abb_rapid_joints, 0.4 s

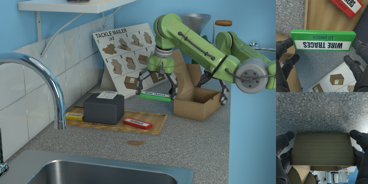R joints 4 -16 43 93 161 142 -34, 460 -85 33, 12 54 -83, -98 18 -3, 104, tips 19 -60 147, 18 60 147, -18 62 146, -18 -62 146. L joints 0 3 65 54 138 140 -29, 594 152 107, 21 -19 -96, 92 36 13, 107, tips 18 63 146, 18 -60 146, -18 -55 147, -18 55 147. Torso joints 741. Base. Camera 121 1423 532, 37 -88 -30, -92 -40 1
T_ROB_R: MoveAbsJ [3.9,-15.9,42.8,93.2,160.6,141.7,-34.0], vmax, fine, tool0;
T_ROB_R: g_MoveTo 103.7;
T_ROB_R: Set_thumb [18.7,-59.9,146.7];
T_ROB_R: Set_index [18.4,59.9,146.7];
T_ROB_R: Set_middle [-18.4,62.2,146.3];
T_ROB_R: Set_ring [-18.4,-62.1,146.2];
T_ROB_L: MoveAbsJ [0.4,3.1,64.6,54.5,137.7,140.4,-28.9], vmax, fine, tool0;
T_ROB_L: g_MoveTo 106.7;
T_ROB_L: Set_thumb [18.4,62.6,145.9];
T_ROB_L: Set_index [18.4,-60.1,146.1];
T_ROB_L: Set_middle [-18.4,-54.9,147.0];
T_ROB_L: Set_ring [-18.4,54.6,147.0];
Set_torso [741.1];
Set_base [0.0,0.0,0.0];

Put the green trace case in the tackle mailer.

T_ROB_R: MoveAbsJ [3.9,-15.5,42.6,92.9,160.6,141.5,-33.9], vmax, fine, tool0;
T_ROB_R: g_MoveTo 104.3;
T_ROB_R: Set_index [18.4,60.0,146.8];
T_ROB_R: Set_middle [-18.4,24.4,145.3];
T_ROB_R: Set_ring [-18.4,-25.1,145.2];
T_ROB_L: MoveAbsJ [2.5,-31.3,79.7,80.5,130.6,149.0,-28.7], vmax, fine, tool0;
T_ROB_L: g_MoveTo 91.2;
T_ROB_L: Set_thumb [18.4,59.4,146.4];
T_ROB_L: Set_index [18.4,-54.7,146.9];
T_ROB_L: Set_middle [-18.4,-55.3,147.0];
T_ROB_L: Set_ring [-18.4,54.9,146.9];
